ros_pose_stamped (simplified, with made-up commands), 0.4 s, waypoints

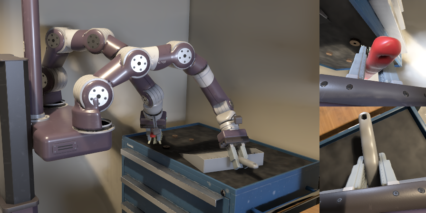R 503 -409 991, -17 -61 -78, -97 25 1, 26. L 373 -75 1028, 36 44 -83, -78 63 0, 26. Camera -419 -1194 1435, 58 79 -21, 81 -59 2
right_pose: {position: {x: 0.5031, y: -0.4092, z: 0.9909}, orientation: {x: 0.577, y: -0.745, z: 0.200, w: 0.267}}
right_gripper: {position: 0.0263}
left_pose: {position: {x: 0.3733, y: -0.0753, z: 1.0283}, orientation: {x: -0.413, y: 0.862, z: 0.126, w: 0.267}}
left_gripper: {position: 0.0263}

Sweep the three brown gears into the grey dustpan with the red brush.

right_pose: {position: {x: 0.5030, y: -0.4092, z: 0.9912}, orientation: {x: 0.578, y: -0.745, z: 0.199, w: 0.268}}
right_gripper: {position: 0.0001}
left_pose: {position: {x: 0.3962, y: -0.0961, z: 1.0050}, orientation: {x: -0.427, y: 0.853, z: 0.136, w: 0.266}}
left_gripper: {position: 0.0000}
